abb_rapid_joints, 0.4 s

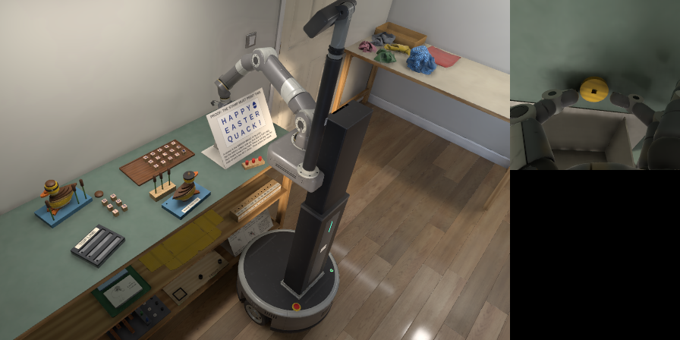R joints 14 68 7 71 -29 56 66, 679 -123 838, -12 -5 -99, 16 -99 3, 48, tips 0 -38 161, 30 125 157, 0 34 161, -30 122 159. Torso joints 887. Base. Camera -641 1210 2202, 47 -58 -67, -73 -68 8
MoveAbsJ [13.7,67.8,6.9,71.4,-29.3,56.1,65.9], vmax, fine, tool0;
g_MoveTo 47.8;
Set_thumb [0.0,-37.5,160.7];
Set_index [30.3,124.9,156.8];
Set_middle [0.0,33.5,161.5];
Set_ring [-30.3,122.5,159.1];
Set_torso [886.9];
Set_base [0.0,0.0,0.0];

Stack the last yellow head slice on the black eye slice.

MoveAbsJ [13.5,68.7,6.8,71.1,-29.1,55.1,66.3], vmax, fine, tool0;
g_MoveTo 46.2;
Set_thumb [0.0,-36.6,159.2];
Set_index [30.3,123.9,156.8];
Set_middle [0.0,34.7,160.3];
Set_ring [-30.3,124.5,157.1];
Set_base [0.2,0.0,0.0];
